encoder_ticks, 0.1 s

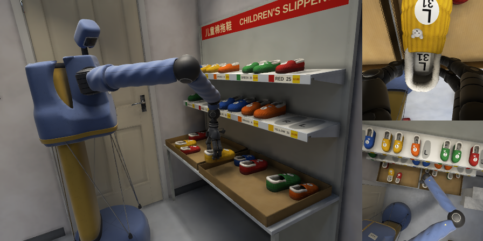R joints 96 45 -122 100 -66 4 -127, 718 -337 142, -10 -1 -100, 2 -100 0, 68, tips 0 -46 177, 15 45 178, -15 44 178. Torso joints 669. Base. Camera 171 -1548 729, 27 93 -26, 95 -31 -9
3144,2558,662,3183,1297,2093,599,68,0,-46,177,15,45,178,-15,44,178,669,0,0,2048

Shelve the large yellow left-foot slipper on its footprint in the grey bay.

3138,2571,673,3178,1296,2090,660,53,0,-26,173,15,30,176,-15,30,176,669,0,0,2048
